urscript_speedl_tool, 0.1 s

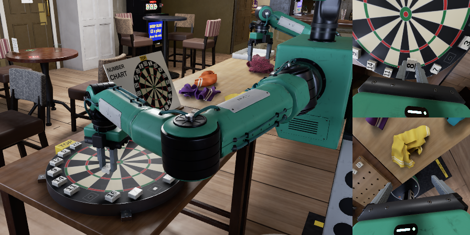R 415 292 1575, 0 100 0, 86 0 50, 110. L -186 466 799, 1 100 0, 94 -1 -33, 25. Base. Camera 545, 1 37 93, 100 -2 0

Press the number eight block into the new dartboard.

speedl(in_tool([-0.001, -0.003, -0.001, 0.00, 0.00, 0.00]), a=5) # right
rq_move(0) # right
speedl(in_tool([-0.189, -0.021, 0.022, 0.02, -0.01, 0.51]), a=5) # left
rq_move(255) # left
set_base([0.000, 0.000, 0.00])
